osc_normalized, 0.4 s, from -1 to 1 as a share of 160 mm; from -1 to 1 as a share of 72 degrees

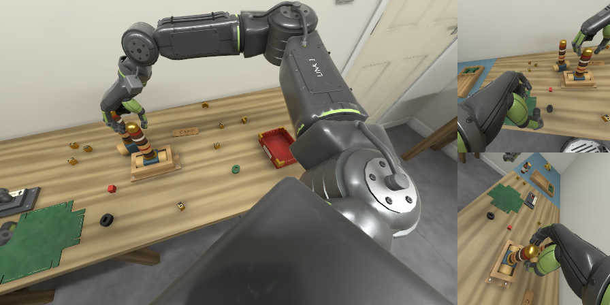R 516 -74 205, -1 0 -100, 49 87 -1, 42, tips 15 18 124, 24 75 125, 7 76 125, -10 40 66, -22 39 59. L 403 175 236, 0 -39 -92, -100 1 -1, 29, tips 16 -16 107, 16 -77 108, 6 -44 74, -10 -40 66, -21 -39 59. Base. Head -41 53. Camera 78 -48 548, 45 -40 -80, -66 -75 0

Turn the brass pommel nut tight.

[0.007, 0.003, 0.006, 0.002, -0.003, 0.562, 0.12, 0.000, 0.000, 0.000, 0.000, 0.000, 0.000, 0.000, 0.000, 0.000, 0.000, 0.000, 0.000, 0.000, 0.000, 0.000, 0.000, -0.002, 0.000, 0.000, 0.000, 0.000, 0.38, 0.000, 0.000, 0.000, 0.000, 0.000, 0.000, 0.000, 0.000, 0.000, 0.000, 0.000, 0.000, 0.000, 0.000, 0.000, 0.000, 0.000, 0.000, 0.000, 0.000]
